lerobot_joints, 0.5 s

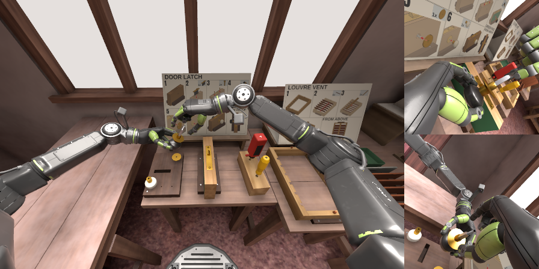R joints 73 28 -63 91 117 -51 -41, 467 69 281, -3 54 -84, -1 84 54, 34, tips 15 13 124, 15 81 126, 6 45 80, -10 39 65, -22 40 58. L joints 59 56 -69 92 142 -48 14, 465 111 203, -47 -85 -22, -87 43 23, 38, tips 15 -20 124, 24 -73 126, 6 -74 125, -10 -43 56, -22 -41 51. Torso joints 419. Base. Head 0 43. Camera 107 1 593, 72 0 -69, 0 -100 0
{"right_j1.pos": 73.2, "right_j2.pos": 27.6, "right_j3.pos": -63.2, "right_j4.pos": 91.5, "right_j5.pos": 116.8, "right_j6.pos": -51.1, "right_j7.pos": -41.4, "right_grip.pos": 36, "right_thumb_x.pos": 15.4, "right_thumb_y.pos": 13.4, "right_thumb_z.pos": 124.4, "right_index_x.pos": 15.5, "right_index_y.pos": 80.8, "right_index_z.pos": 125.7, "right_middle_x.pos": 5.5, "right_middle_y.pos": 44.5, "right_middle_z.pos": 79.5, "right_ring_x.pos": -10.1, "right_ring_y.pos": 39.3, "right_ring_z.pos": 64.7, "right_little_x.pos": -21.7, "right_little_y.pos": 39.6, "right_little_z.pos": 58.2, "left_j1.pos": 59.0, "left_j2.pos": 56.1, "left_j3.pos": -68.7, "left_j4.pos": 92.4, "left_j5.pos": 142.4, "left_j6.pos": -48.2, "left_j7.pos": 13.8, "left_grip.pos": 40, "left_thumb_x.pos": 15.1, "left_thumb_y.pos": -20.3, "left_thumb_z.pos": 124.2, "left_index_x.pos": 24.0, "left_index_y.pos": -72.7, "left_index_z.pos": 125.6, "left_middle_x.pos": 6.0, "left_middle_y.pos": -74.2, "left_middle_z.pos": 125.4, "left_ring_x.pos": -9.9, "left_ring_y.pos": -43.0, "left_ring_z.pos": 55.7, "left_little_x.pos": -21.8, "left_little_y.pos": -41.4, "left_little_z.pos": 51.0, "t1.pos": 419.1, "forward.pos": 0.0, "left.pos": 0.0, "turn_left.pos": 0.0, "pan.pos": 0.0, "tilt.pos": 43.5}

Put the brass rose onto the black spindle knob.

{"right_j1.pos": 82.8, "right_j2.pos": 30.3, "right_j3.pos": -73.5, "right_j4.pos": 101.1, "right_j5.pos": 97.4, "right_j6.pos": -42.9, "right_j7.pos": -23.5, "right_grip.pos": 39, "right_thumb_x.pos": 15.5, "right_thumb_y.pos": 11.1, "right_thumb_z.pos": 124.3, "right_index_x.pos": 15.3, "right_index_y.pos": 82.5, "right_index_z.pos": 125.6, "right_middle_x.pos": 6.2, "right_middle_y.pos": 43.3, "right_middle_z.pos": 74.8, "right_ring_x.pos": -10.0, "right_ring_y.pos": 40.3, "right_ring_z.pos": 65.5, "right_little_x.pos": -21.0, "right_little_y.pos": 39.2, "right_little_z.pos": 59.3, "left_j1.pos": 54.9, "left_j2.pos": 58.9, "left_j3.pos": -64.6, "left_j4.pos": 83.9, "left_j5.pos": 146.3, "left_j6.pos": -58.4, "left_j7.pos": 5.8, "left_grip.pos": 24, "left_thumb_x.pos": 17.4, "left_thumb_y.pos": -45.9, "left_thumb_z.pos": 117.2, "left_index_x.pos": 22.9, "left_index_y.pos": -60.6, "left_index_z.pos": 123.0, "left_middle_x.pos": 6.0, "left_middle_y.pos": -60.2, "left_middle_z.pos": 121.3, "left_ring_x.pos": -10.1, "left_ring_y.pos": -43.3, "left_ring_z.pos": 55.5, "left_little_x.pos": -21.4, "left_little_y.pos": -41.4, "left_little_z.pos": 51.0, "t1.pos": 419.4, "forward.pos": 0.0, "left.pos": -0.1, "turn_left.pos": 0.0, "pan.pos": 0.1, "tilt.pos": 43.5}
